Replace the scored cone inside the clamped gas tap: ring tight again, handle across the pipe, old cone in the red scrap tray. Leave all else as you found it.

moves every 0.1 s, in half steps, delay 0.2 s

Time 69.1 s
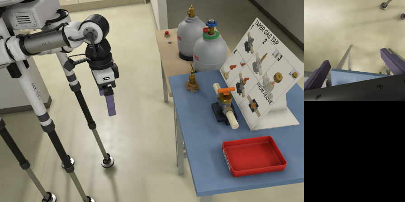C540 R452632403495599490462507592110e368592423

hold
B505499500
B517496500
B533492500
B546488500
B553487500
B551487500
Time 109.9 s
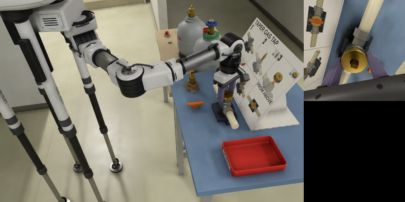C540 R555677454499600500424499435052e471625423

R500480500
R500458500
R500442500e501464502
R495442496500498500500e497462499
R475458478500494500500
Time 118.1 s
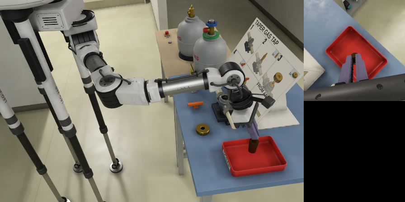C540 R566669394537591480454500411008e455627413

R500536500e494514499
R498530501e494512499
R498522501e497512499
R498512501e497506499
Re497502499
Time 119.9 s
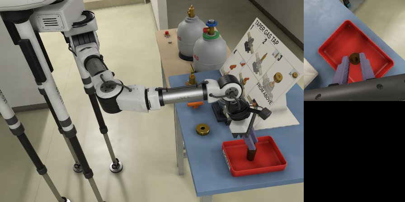C540 R566680394537591480454500411024e454632413

R489418540500494500503e487456492
R476444570500490500500
R467478596501486502505
R463498608501484502500
R463500611501482502500e473500489
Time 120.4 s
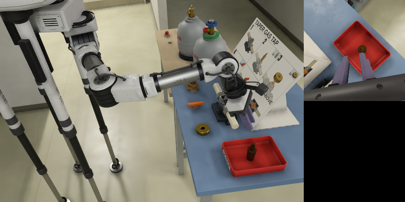C540 R563664405539590482458500409027e452624412

R461502612501482502500
R461502612501482502504
R461502612501484502500
R462502614501484502500e500500500
R462502614501482502500e506494501
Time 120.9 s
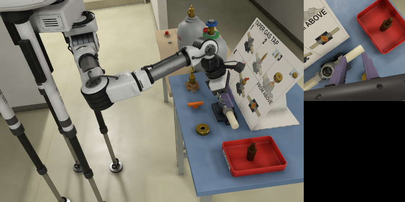C540 R554663430540591487471499404033e446625410

R462502614501482502503
R461504612501482502500
R462500614501484502500
R461502612501484502500
R461500612501482502504e537494515
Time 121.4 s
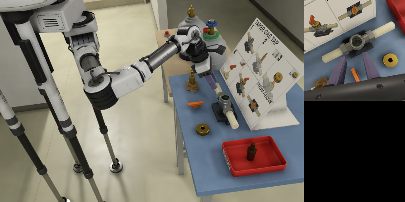C540 R543664462541591494487499401036e448625410

R461502612501482502500e543490519
R461502612501484502500e551492525
R463502611501484502500e557496529
R465504604500484500500e556494532
R473516577500488500500e544498528
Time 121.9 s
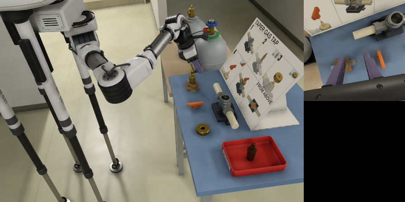C540 R533664491540591500501500400040e458623415

R483524549501492502503
R493518522
hold
hold
R500500500
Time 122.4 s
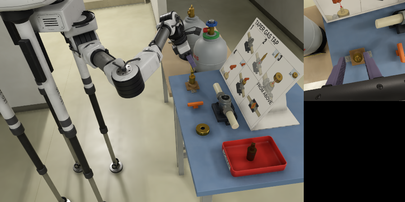C540 R528667505540592504509500400041e468624421

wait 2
R498514497500502500500
R495528493500504500491
R495538493500506500500
R498540497499504498483
R499538498
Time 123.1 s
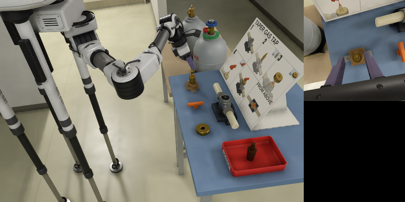C540 R527669505540592503509500400043e467625420

R499530498
R499518498
hold
hold
R500500500500500500474
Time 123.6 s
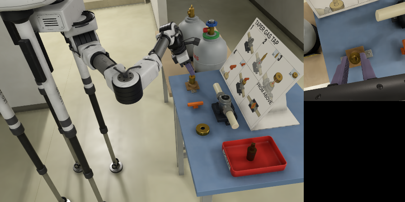C540 R527678504541591502506500400026e467630420

hold
hold
hold
hold
hold
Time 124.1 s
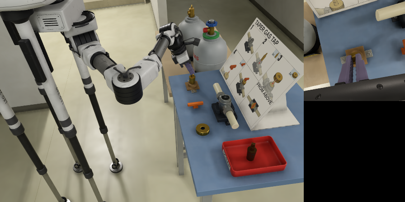C540 R527679504541591502506500400008e467630420

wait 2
R501476502
R501450502
R500424500
R501410494
R513408476
R527418452e474464484
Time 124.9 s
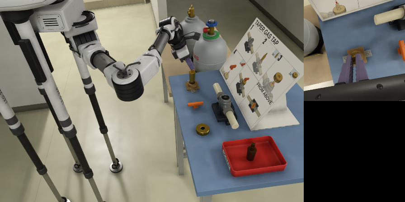C540 R527670504540591502506499400008e467625420

R543448422e457482474
R553474405500498500500e453504471
R557492397e455514473
R557496397500498500500e465516481
R557498397500498500500e470510484
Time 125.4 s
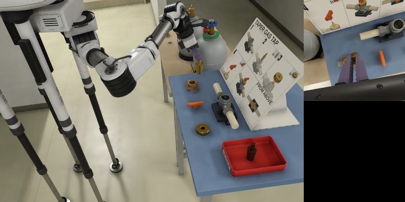C540 R535654490540592502507500400008e460619416

R556496398
R554498402
R551498409499498498500
R536514436
R520526466
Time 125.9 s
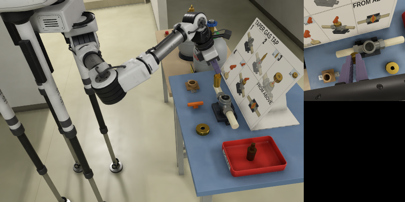C540 R550653464540592504509500400008e454622413

R506522488
hold
hold
hold
R501512502
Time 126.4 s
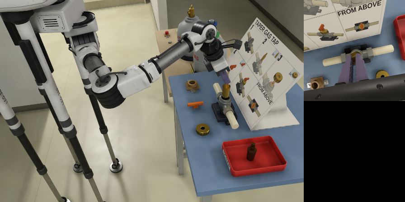C540 R555657454540592504510500400008e453626412

R501526502e497510499
R501542502e497516499
R500546500e491520497
R497546499
R499534498
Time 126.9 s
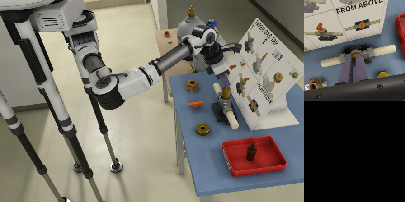C540 R555661455540591504510500400008e453628412

R499528498
R500522500
R500512500
hold
hold
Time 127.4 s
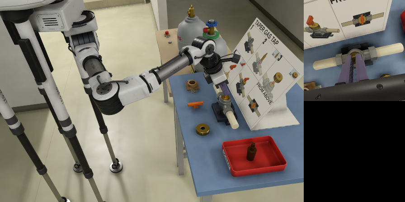C540 R555671455540592504510500400008e452633412

R500504500500500500516
R500502500
hold
hold
hold
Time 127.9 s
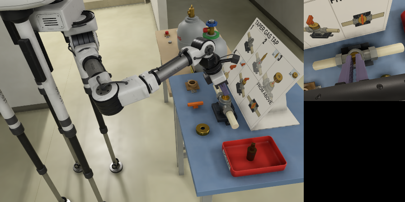C540 R555671455541591504510500400008e451633412

hold
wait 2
R500476500
R495454496501502502513
R473454475501506509500
R447472449501512519529e471470486
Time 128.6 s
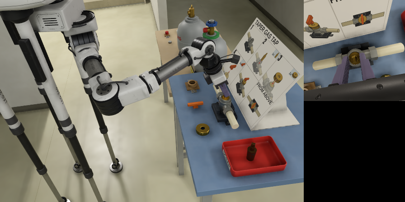C540 R555672455540591504510500400024e452633412

R428494431503516525500e456476482
R420512424502518528536e451486483
R422534425503518529500e454500486
R427554434503520532500e463506489
R446578454502518530500e482516495
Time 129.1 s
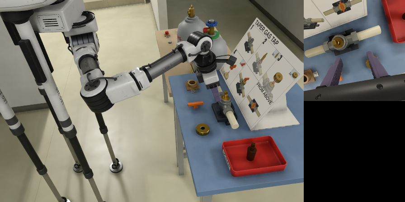C540 R541665442526596502499502400061e444627409

R469592473498514526500e504526502
R488578489498510518500
R493562497497508514500
R497534499498504508500
hold
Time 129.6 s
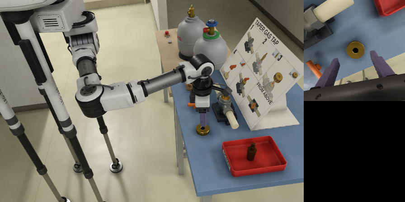C540 R530683432504600501484501401068e440631408

hold
hold
hold
R502522499
R502542499500500500496
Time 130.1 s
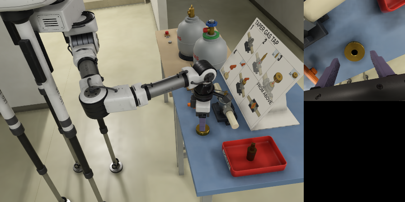C540 R529687431500600500483500402068e442633409

R500554500
R500546500
R500530500
hold
hold
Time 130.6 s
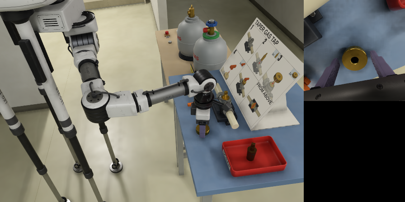C540 R529697432500600500483500402067e442638409

R500500500500500500460
R500500500500500500460
R500500500500500500460e499490498
R500500500500500500490e499490498
R500500500500500500490e500498500
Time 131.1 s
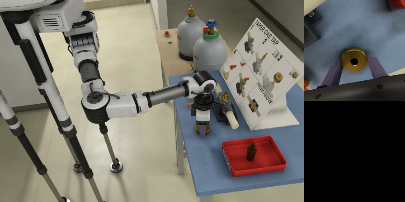C540 R529698432500600500483500402051e442639409

R500500500500500500490
hold
hold
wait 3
R500476500
R500452500500498500500
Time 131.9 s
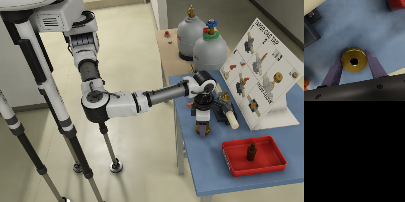C540 R529698431500600500483500402051e442638409

R500422500500494500500
R500404500500488500500e505450497
R502392503500482500500e509442499
R510392510500480500500e516442501
R532410532502480499500e542450515
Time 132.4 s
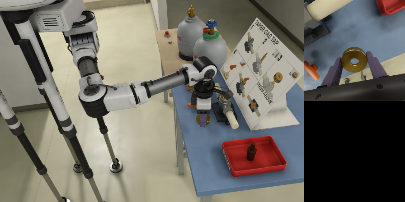C540 R529681431500600500488500401051e442631409

R556436553500480500500
R574466568500480500500
R578488575500480500500
R577496573500482500500
R569500564500486500500e574492546
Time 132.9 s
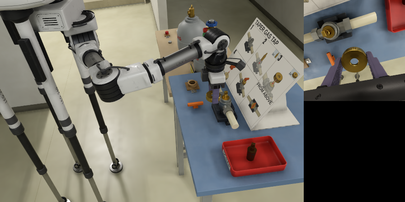C540 R542664442500600500506500400051e455620413

R548512545499490498500e550498533
R526522523e520508515
R510518508e505508504
hold
hold
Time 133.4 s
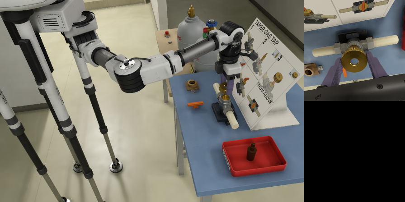C540 R554667454500600500516500401051e470620423

hold
R500508500
R498516501
R499524503
R500526500
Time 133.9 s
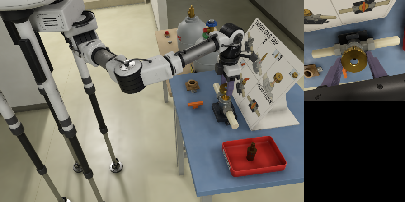C540 R555669454500600500516500401051e471621423

R500528500
R499526498500506500500
R500518500502546499500e499506498
R500510500502592499500e500506500
R500506500503616501500e500504500
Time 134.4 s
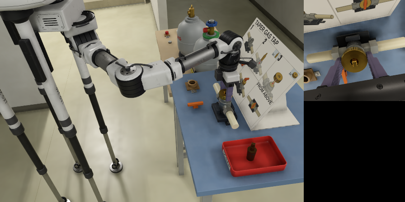C540 R554675455500600500512500401051e470625422

R500506500503620501500
R500508500500620500500e500504500
R500510500501620502500e497506499
R500506500503620501500e500508500
R500502500502620499500
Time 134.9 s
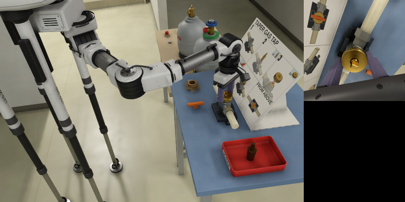C540 R554678454500600500421500438052e470626422

R500502500502622499500e500510500
R501502502502622499500e500504500
R500502500502620499500
R500502500502620499500e496504498
R500502500502620499500
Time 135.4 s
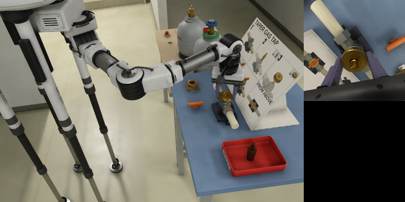C540 R554678454500600500408500540051e471628423

R500502500502622499500e500508500
R500502500502622499500e500508500
R498502501502620499500
R498502501502620499500e500508500
R498502501503620501500
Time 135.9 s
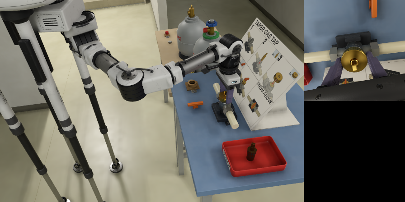C540 R555678454500600500480500598051e471629423

R498504501503622501500e500506500
R498504501503622501500
R498504501504620499500e496506498
R498504501503620498500
R498502501503620498500
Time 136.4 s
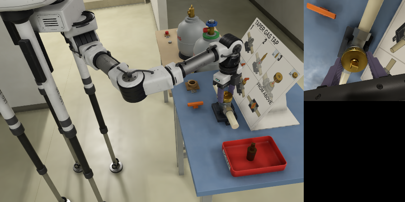C540 R555678454500600499583501556051e471631423

R499502503502622499500e498516501
R499502503502622499500
R500504500502616499512e497510499
R500502500502588499500
R500502500502556499500
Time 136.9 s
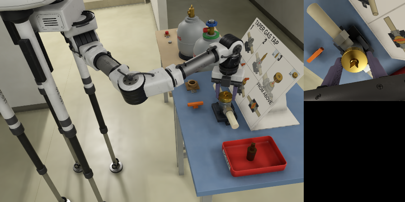C540 R555678454499600500589500454051e471633424

R500500500501528497500
hold
hold
hold
hold
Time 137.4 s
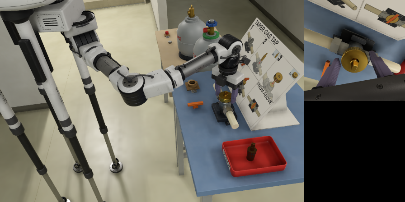C540 R554678455501600500566500425063e471635423

hold
R500500500498452501500e499490498
R501500502498404501500
R500500500498380501500e502486499
R500500500500378500500
R500500500500378500500e498486497
R501500502500380500500
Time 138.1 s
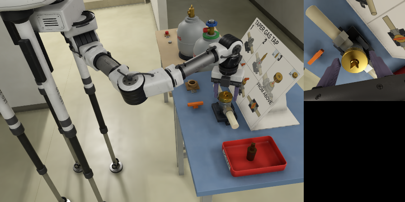C540 R555678455500600500595500470063e471633423

R500498500498380501500
R500500500498378501500e500494500
R500500500499378498500
R500500500499378498500e498488497
R500500500498378501500
